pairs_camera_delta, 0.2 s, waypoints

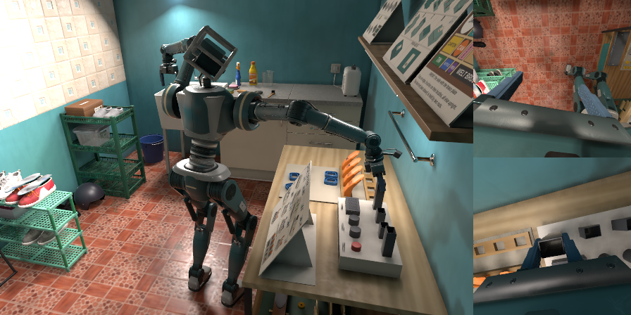R 596 114 1356, 35 88 32, -26 42 -87, 39. L -410 -450 2050, 2 90 43, 87 19 -46, 110. Base. Camera 870, -3 -90 -43

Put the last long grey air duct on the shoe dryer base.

R: position x=+0 y=+10 z=+4 rotation rx=-0.5 ry=-0.5 rz=-0.2 grip=-39 | L: position x=+0 y=+0 z=+0 | base forward=-1 left=+0 turn_left=+0.0
